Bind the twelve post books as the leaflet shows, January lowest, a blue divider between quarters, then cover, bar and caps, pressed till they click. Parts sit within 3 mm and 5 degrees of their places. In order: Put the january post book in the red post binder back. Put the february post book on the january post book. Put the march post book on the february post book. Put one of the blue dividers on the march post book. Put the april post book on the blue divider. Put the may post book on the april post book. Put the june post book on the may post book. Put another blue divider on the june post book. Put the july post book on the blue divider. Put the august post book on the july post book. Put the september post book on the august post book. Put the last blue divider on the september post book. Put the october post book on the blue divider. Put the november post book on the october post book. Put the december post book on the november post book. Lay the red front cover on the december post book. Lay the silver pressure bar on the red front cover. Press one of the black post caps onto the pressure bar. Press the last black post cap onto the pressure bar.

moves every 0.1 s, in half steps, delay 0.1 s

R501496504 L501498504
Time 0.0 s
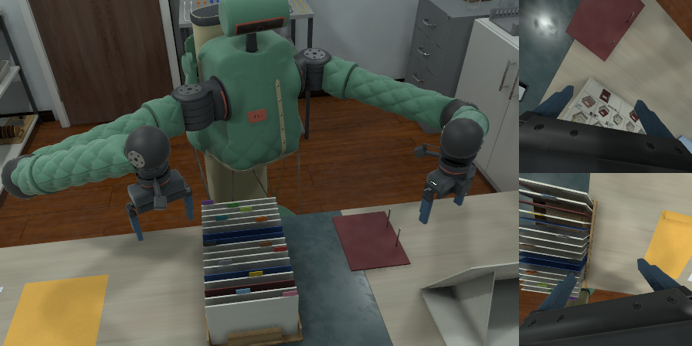C538 R441681440500600500414500449110e340680493 L605695462500600500586500551110e651692568

R501494504 L501494504
R501488502e506494492 L501490502e494496491
R501480502e507484494 L501480502e494486493
R501472504e507476494 L501472504e494478493
R501464504e506472492 L501466504e494472491
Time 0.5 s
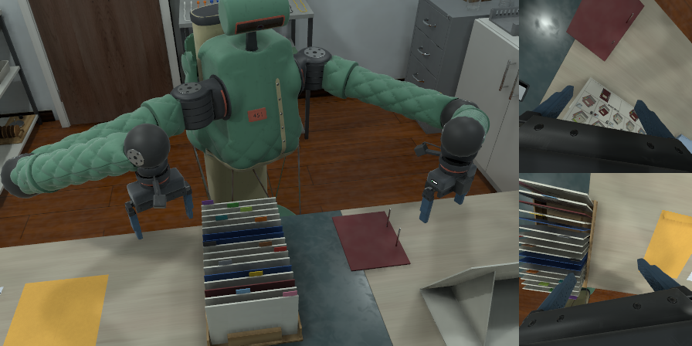C538 R441679440500600500414500449110e340678493 L605694462500600500586500551110e651690568

R501456504e506462492 L501456502e494462491
R501450502e506456492 L499450502e494456491
R501444504e508456492 L499446504e494454491
R501444502e512458489 L501444504e491458488
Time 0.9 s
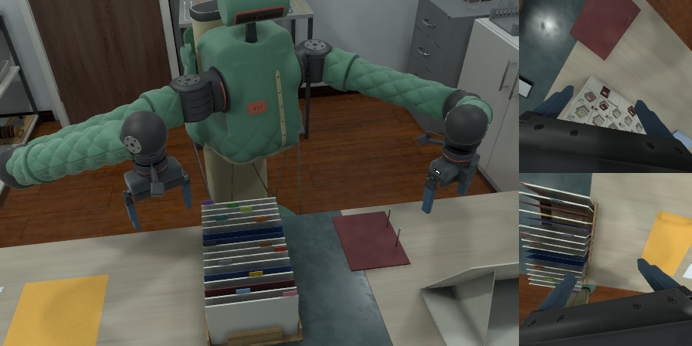C538 R440671440500600500414500449110e340671493 L605686462500600500586500551110e651682568

R501448502e510460491 L501450504e491460490
R501452502e508458492 L501452502e494458491
R501456504e505462495 L501458502e494460493
R501458504e507462494 L501458504e492462494
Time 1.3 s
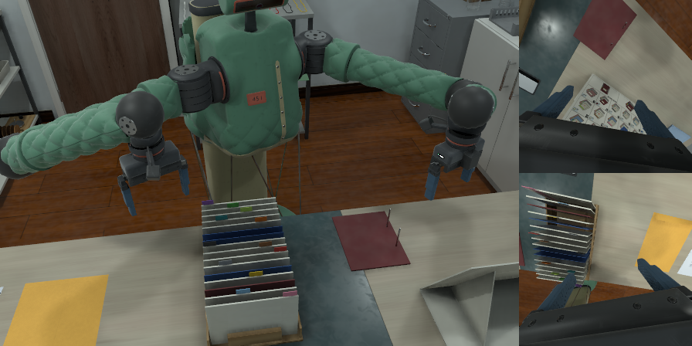C538 R441661440500600500414500449110e340662493 L605675462500600500586500551110e651673568

R501452504e506458492 L501452504e494460491
R501450504e506456492 L501450504e494456491
R501448504e506456492 L501450504e494456491
R501448504e508454492 L501450504e494454491
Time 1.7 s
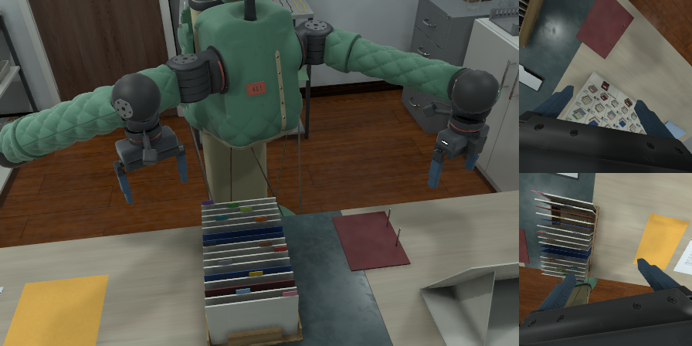C538 R441652440500600500414500449110e340653493 L605666462500600500586500551110e651664568

R501452504e507456494 L501454502e491458490
R501452502e507454494 L501452502e491458490
R501450502e506456492 L499450504e493456489
R501450504e508458492 L499450504e494456491
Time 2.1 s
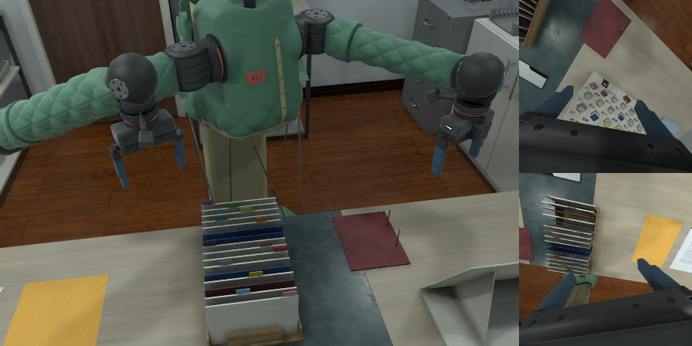C538 R441642440500600500414500449110e340643493 L605657462500600500586500551110e651654568

R501456504e508464492 L501458504e494462491
R501464504e508470492 L501464504e492468492
R501458504e508464492 L501458502e492464492
R501452504e506456492 L501452502e491458490
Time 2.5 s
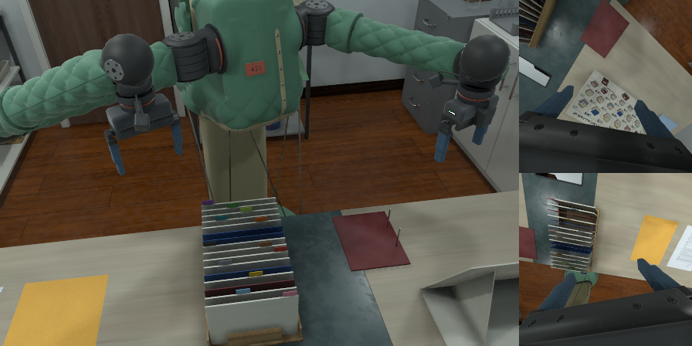C538 R441634440500600500414500449110e340635493 L605649462500600500586500551110e651646568

R499450504e506454492 L501452504e494456491
R501448504e508454492 L502448506e494454491
R501452504e508458492 L501452504e492458492
R501452504e508458492 L501454504e491460490
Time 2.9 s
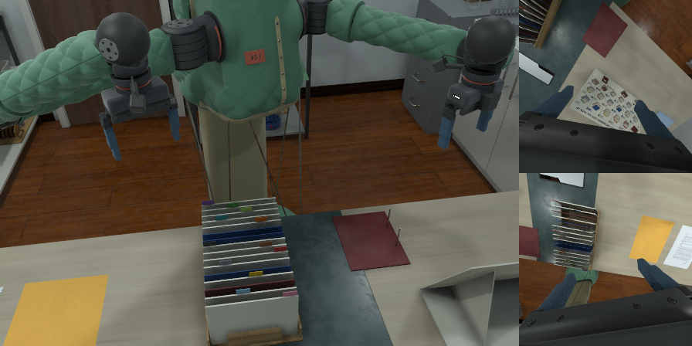C538 R440625440500600500414500449110e340625493 L605639462500600500586500551110e651636568

R501452502e508456492 L501452502e491456490
R501448504e508454492 L499448502e491454488
R501450504e508456492 L499452504e491458488
R501448504e510456491 L501452504e491456490
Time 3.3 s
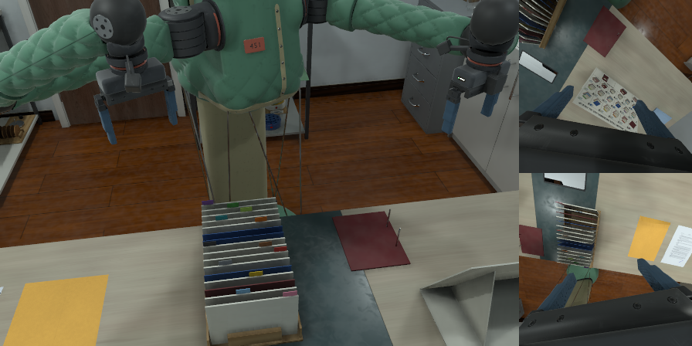C538 R440615440500600500414500449110e340616493 L605630462500600500586500551110e651627568

R501450504e510456491 L501452504e491456490
R501456504e508458492 L501456504e494458491
R501464504e506462492 L501464504e494464491
R501470504e507466494 L501470504e494470493
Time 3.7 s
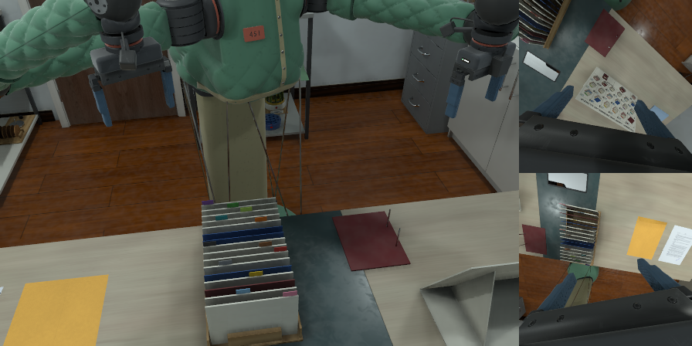C538 R440606440500600500414500449110e340606493 L605620462500600500586500551110e651618568

R501476504e506476492 L501476504e493480489
R501484504e508490492 L501488504e491492490
hold
hold
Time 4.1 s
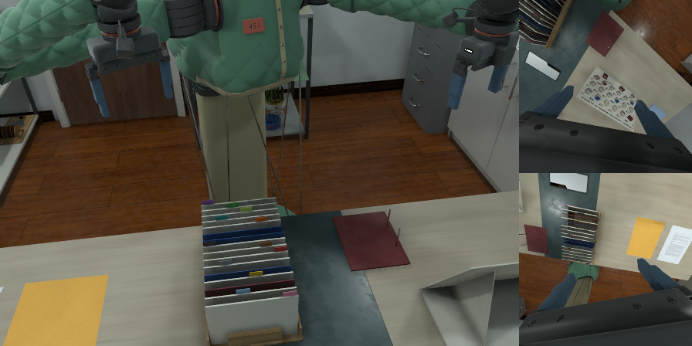C538 R440602440500600500414500449110e339601493 L605616462500600500586500551110e651613568

hold
hold
hold
B496500498
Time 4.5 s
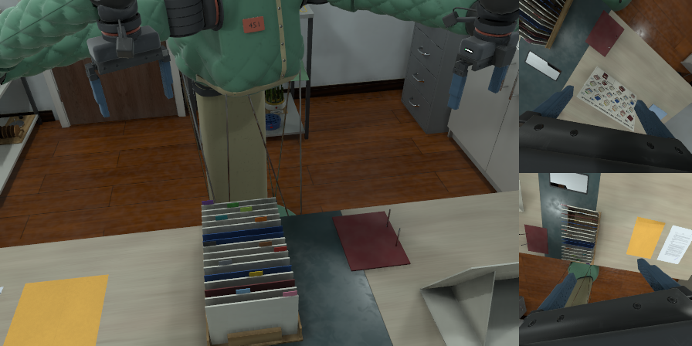C538 R441602440500600500414500449110e339601493 L605616462500600500586500551110e651613568

B485501491
B470502483
B455504475
B445504470
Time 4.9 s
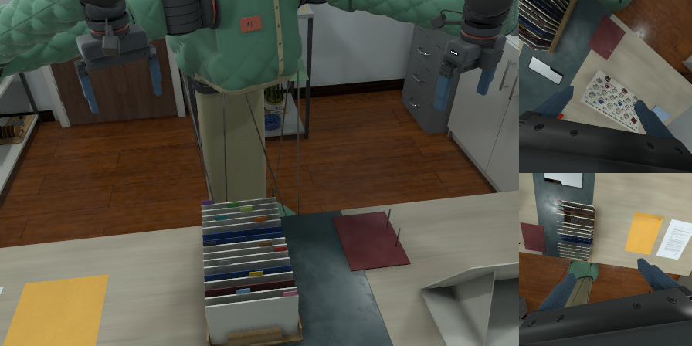C538 R431603447500600501412500452110e333601503 L596618464500600501588500548110e647613570

L496488516 B441504469
B442503471
B453503474
B466503479
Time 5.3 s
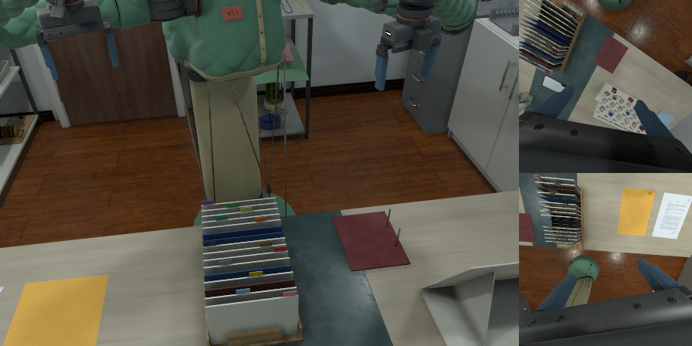C538 R404601477500600499409500459110e313601536 L570614480501600499591500541110e632612577

B484502489
R510504489
hold
hold
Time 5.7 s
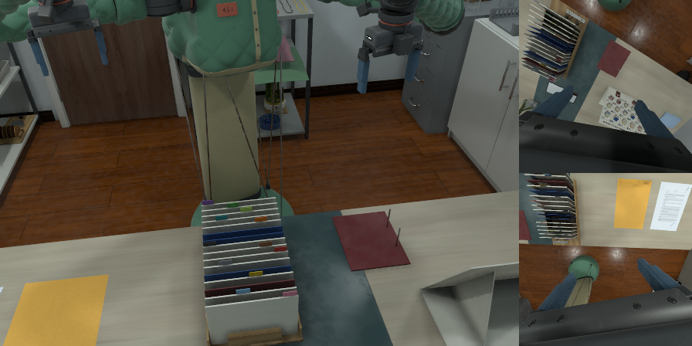C538 R399603481500600500408500462110e307601548 L564617479500600501592500538110e625613578

hold
hold
hold
hold
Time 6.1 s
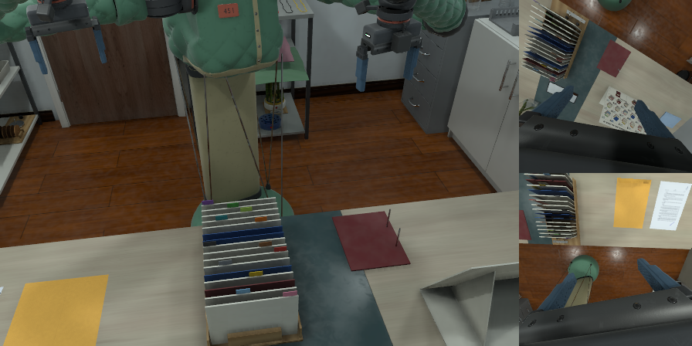C538 R397601483500600500407500462110e305601551 L563616481500600500592500538110e625613579

hold
hold
hold
hold
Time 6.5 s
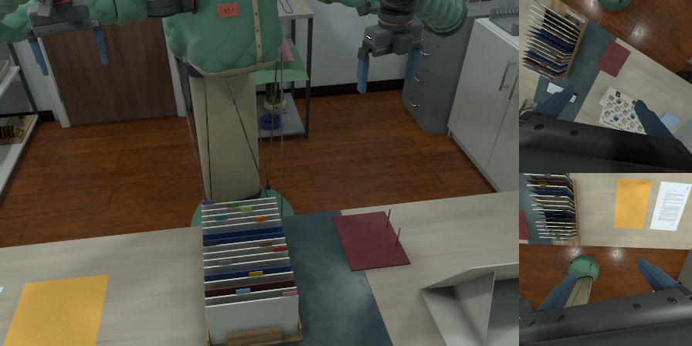C538 R398602482500600500408500462110e306601550 L564617480500600501592500538110e625613578

R501496510
R506498509501502496500
R514502507502504493500
R520504505504506491500
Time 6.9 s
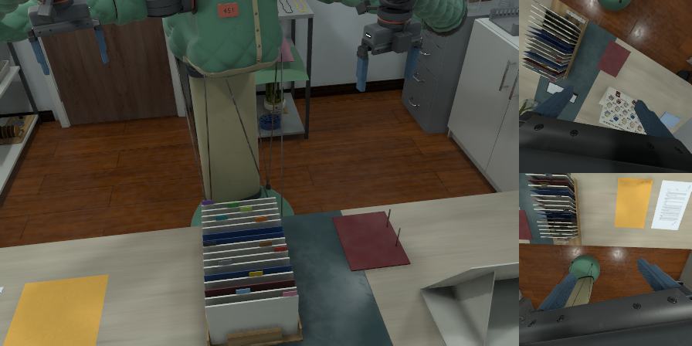C538 R399602483502600501407502463110e306601550 L564616481500600500592500538110e625613579

R527506507507506488500 L502500501
R530508513508508483500
R536508518509512481500
R541506520513514478500
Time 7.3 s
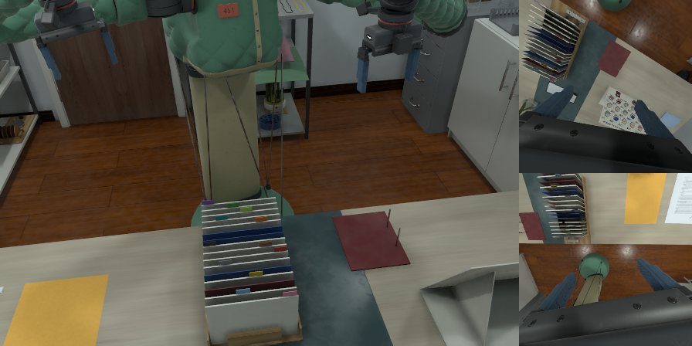C538 R404605484512599505406513468110e306602550 L564617480500600500592500538110e625613579

R545504521516516475500
R549504522520518472500
R553500521521522472500e503502497
R558496524527526470500e501502498
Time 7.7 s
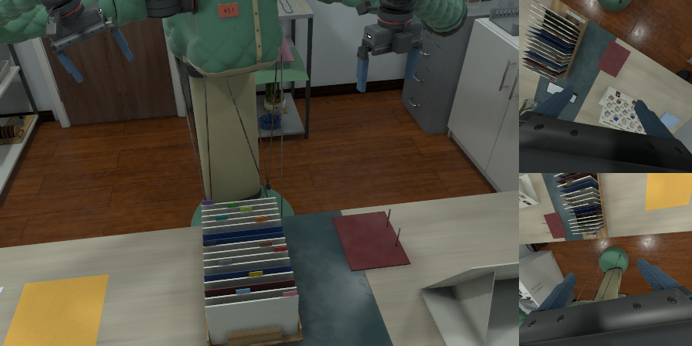C538 R413606488530594515407532482110e305603551 L564616480500600500592500538110e625613579

R560490525531528469500e501504498
R563486527536530466500e500506500
R562478523540534465500
R561470521547536465500
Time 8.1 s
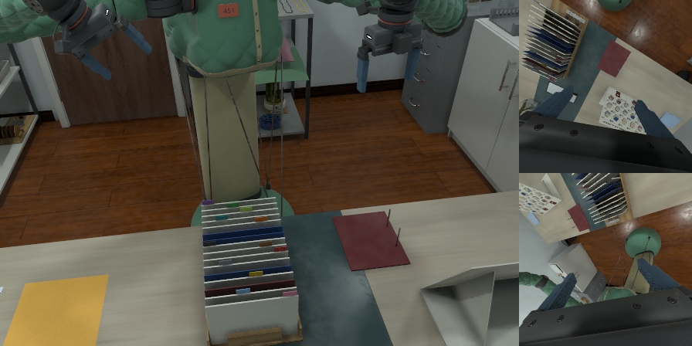C538 R426605492554580526416553511110e304603553 L564616480500600500592500538110e625613579

R560462515553538465500
R558456509559542466500
R551450499564542467500
R546444488572544467500
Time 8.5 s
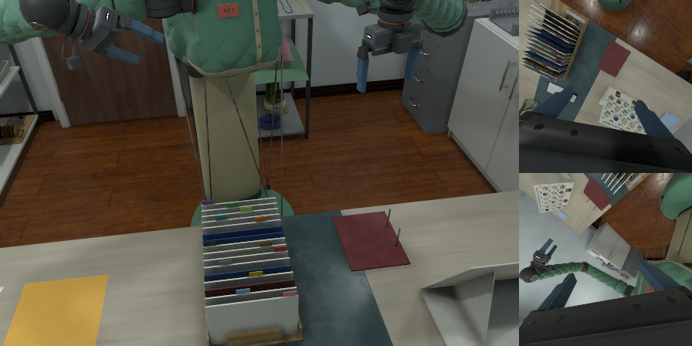C538 R438597494579552533439557554110e302604555 L564616480500600500592500538110e625613579

R537442476578544467500
R530444463584544467500
R520448449589544468500
R510454435593542469500
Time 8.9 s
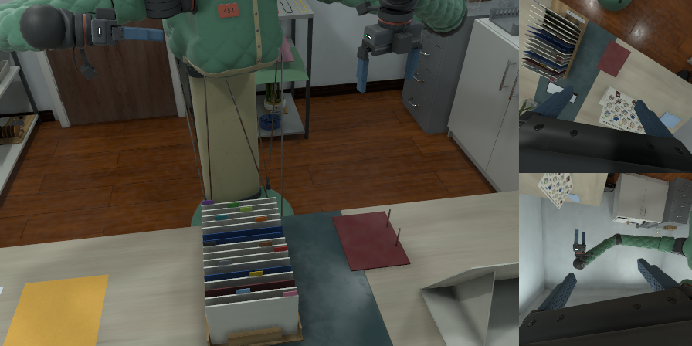C538 R445587488596515525472524593110e301605557 L564616480500600500592500538110e625613579

R498462420599542468500
R495476408597540468500e503502495
R510486396587540469500e516504475 Le494498491
R538492393563538473500e533510444
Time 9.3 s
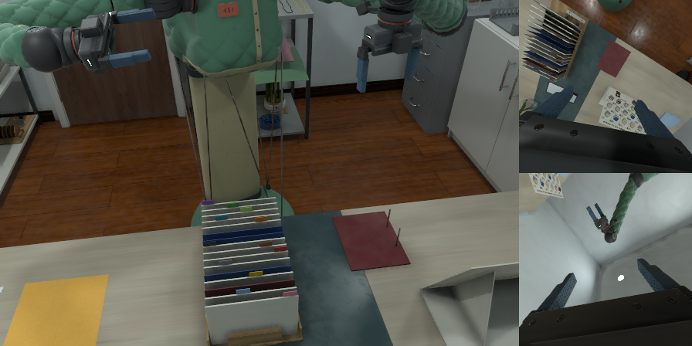C538 R445581470599486496498461592110e299606560 L564616480500600500592500538110e625613579

R558502390550538479500
R563514393546536486500
R558532400547536490500
R555544411548534494500
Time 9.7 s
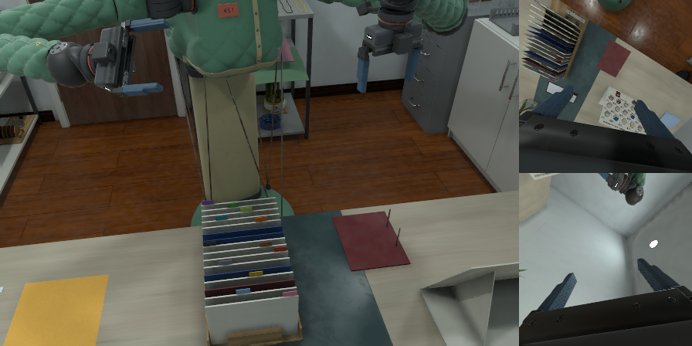C538 R455583447592480465511429570110e307608549 L564617480500600500592500538110e625612579

R555560419551534497500
R558574429554532500500e566524427
R557586442555530504500e567532431
R561600455556526508500e571536432
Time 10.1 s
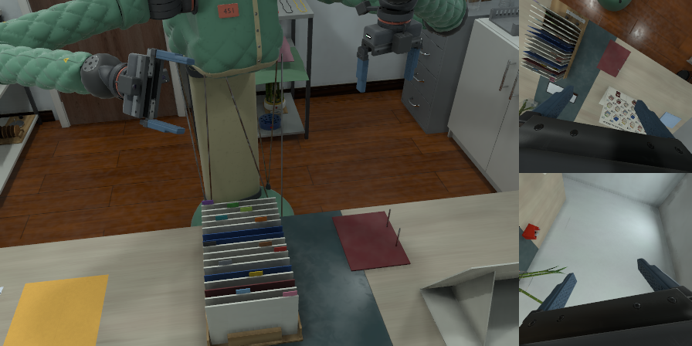C538 R466597430581496441522409536110e317612536 L564616480500600500592500538110e625612579

R560606470555524512500e572534436
R559612487555520514500e571532440
R548604500554518515500e567528447
R528598503557522514500e559528456
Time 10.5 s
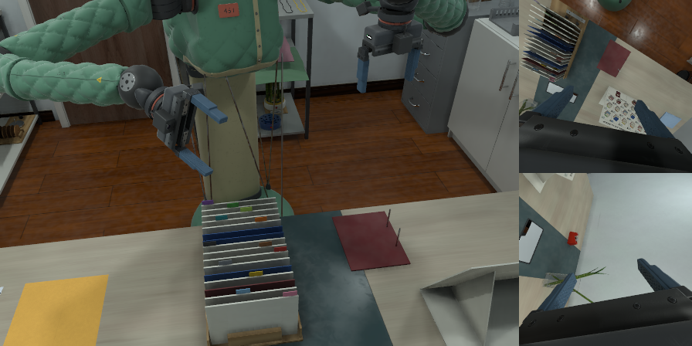C538 R478619424570527434532405495110e329618525 L564617480500600500592500538110e625612579

R502584501559526511500e550524464
R486572502556530508500e544518470
R482564509554530509500e542518472
R481560515553528511500e542514472
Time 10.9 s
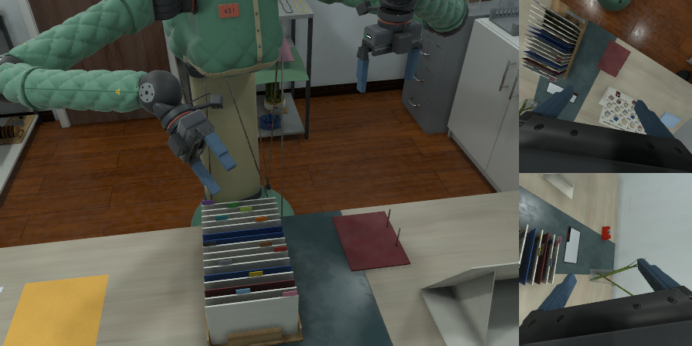C538 R478637424555557439532418452110e337622519 L564616480500600500592500538110e625612579

R483554523551526512500e544514472
R485550529547526513500e543518474
R483542531544522511500e541520477
R482540534543520514500e541516477
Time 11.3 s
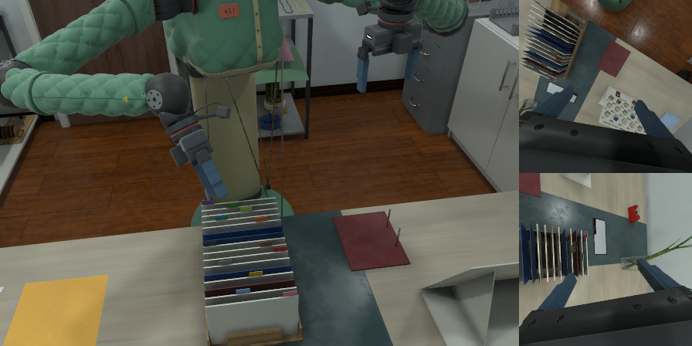C538 R474649428540580455526443422110e342624516 L564616480500600500592500538110e625612579

R479536530537518515500e538518480
R480530528533516516500e540520479
R480528526531514517500e537520482
R479526524527510516500e537518482
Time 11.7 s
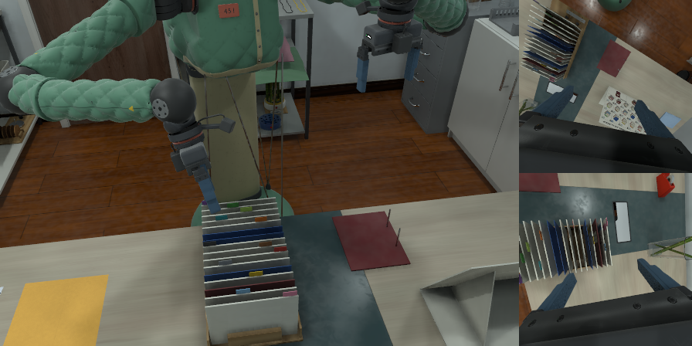C538 R470657434527593474519469407110e347627513 L564616480500600500592500538110e625612579

R481522524524508514500e531518486
R481518524522508513500e531518486
R485510522520508511500e529514486
R487508520517506510500e529512486
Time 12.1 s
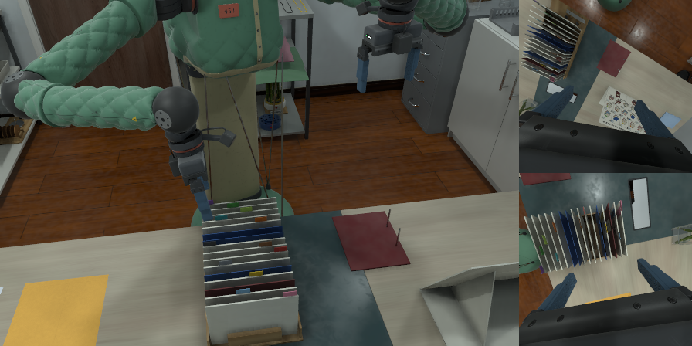C538 R466662438516598489516486402110e351629512 L564616480500600500592500538110e625612579

R490506517515504510500e531512486
R493504514512502507500e526512489
R495502514510502506500e524510490
R494500510507502504500
